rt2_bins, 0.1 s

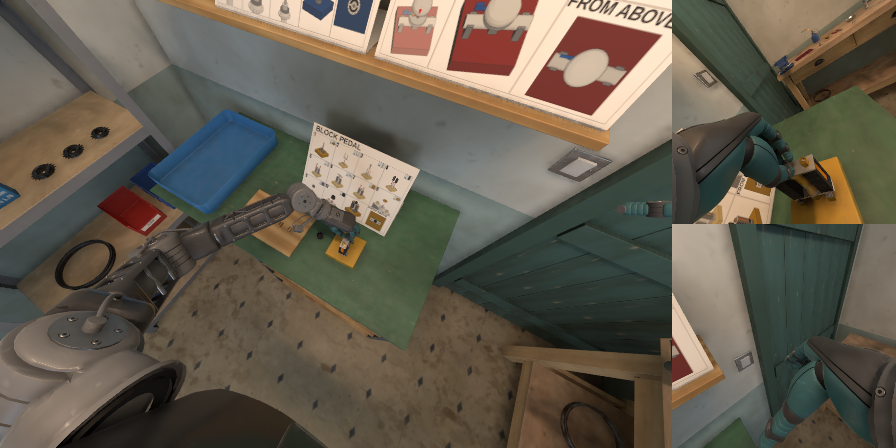R 539 -258 612, 49 29 -82, 50 -87 0, 96, tips 15 -12 123, 21 106 124, 4 106 125, -13 107 122. L 489 154 143, 7 -17 -98, -31 93 -18, 6, tips 16 -38 124, 23 -58 125, 6 -60 125, -10 -43 56. Base. Head 31 64. Camera 213 32 845, 38 22 -90, 51 -86 0

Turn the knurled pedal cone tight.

0 128 128 128 128 128 128 0 128 128 128 128 128 128 128 128 128 128 128 128 128 128 128 128 128 110 255 128 127 128 128 129 128 128 128 128 128 128 128 128 128 128 128 128
